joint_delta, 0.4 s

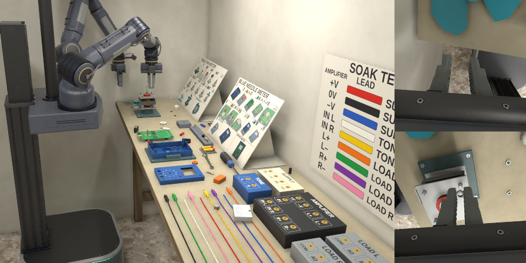R joints -33 76 26 54 -42 73 -16, 475 203 146, 0 0 -100, 98 -20 0, 9. L joints 21 20 -11 119 -25 31 -9, 342 381 123, 2 0 -100, 2 -100 0, 23. Torso joints 576. Base. Camera -75 -1843 646, 35 87 -34, 93 -36 3

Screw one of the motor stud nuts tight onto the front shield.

R504516493505496478502491 B500500500
